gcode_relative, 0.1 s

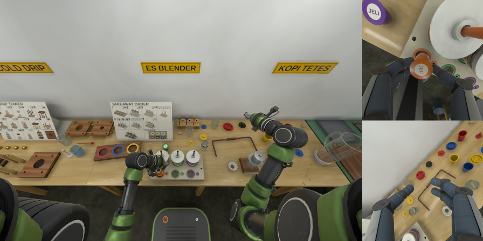R 524 -366 365, 63 -25 -73, -60 -76 -25, 34, tips 0 -27 146, 12 25 147, -12 25 147. L 363 129 102, 0 0 -100, 43 -91 0, 32, tips 0 24 145, 12 -25 146, -12 -26 146. Base. Head 0 52. Camera 107 -1 896, 62 0 -78, 0 -100 0

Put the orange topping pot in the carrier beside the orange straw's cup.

T1 G91 G1 X0.0 Y0.0 Z0.0 A0.0 B0.0 C0.0 S37.6
T2 G91 G1 X-0.2 Y-0.1 Z-6.3 A0.0 B0.0 C0.0 S17.4
